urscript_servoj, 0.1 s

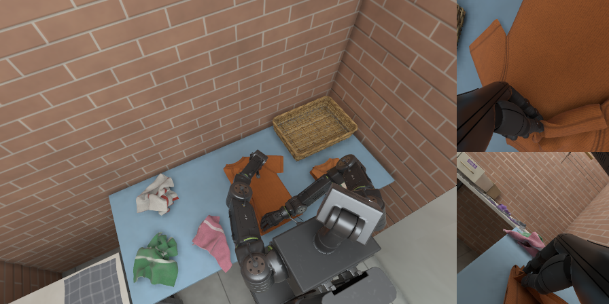R joints 55 35 -119 107 60 15 -17, 271 52 24, 0 59 -81, 1 81 59, 0, tips 12 31 105, 18 43 106, 3 43 107, -11 39 102, -23 40 92. L joints 73 -9 -113 42 77 -55 -37, 589 -24 27, 33 60 -73, -6 79 62, 0, tips 13 -35 105, 18 -44 106, 3 -42 106, -11 -38 103, -23 -40 92. Torso joints 780. Base. Camera -11 277 1328, 50 -17 -85, -42 -90 -7
servoj([0.9611, 0.6189, -2.0741, 1.8746, 1.0413, 0.2541, -0.2945]) # right
rq_move(255) # right
set_thumb([0.012, 0.031, 0.105]) # right
set_index([0.018, 0.043, 0.106]) # right
set_middle([0.003, 0.043, 0.107]) # right
set_ring([-0.011, 0.039, 0.102]) # right
set_little([-0.023, 0.040, 0.092]) # right
servoj([1.2811, -0.1488, -1.9768, 0.7354, 1.3380, -0.9576, -0.6432]) # left
rq_move(255) # left
set_thumb([0.013, -0.035, 0.105]) # left
set_index([0.018, -0.044, 0.106]) # left
set_middle([0.003, -0.042, 0.106]) # left
set_ring([-0.011, -0.038, 0.103]) # left
set_little([-0.023, -0.040, 0.092]) # left
set_torso([0.780])
set_base([0.000, 0.000, 0.0000])

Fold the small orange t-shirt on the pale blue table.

servoj([0.9247, 0.6414, -2.0009, 1.9072, 1.0774, 0.1368, -0.3471]) # right
set_thumb([0.013, 0.029, 0.104]) # right
set_index([0.018, 0.051, 0.106]) # right
set_middle([0.004, 0.052, 0.105]) # right
set_ring([-0.011, 0.054, 0.103]) # right
set_little([-0.024, 0.054, 0.093]) # right
servoj([1.2712, -0.1183, -1.9256, 0.7520, 1.3451, -0.9394, -0.6538]) # left
rq_move(254) # left
set_thumb([0.013, -0.030, 0.103]) # left
set_index([0.018, -0.051, 0.105]) # left
set_middle([0.003, -0.054, 0.106]) # left
set_ring([-0.012, -0.052, 0.103]) # left
set_little([-0.024, -0.056, 0.092]) # left
set_base([0.000, 0.000, -0.0002])
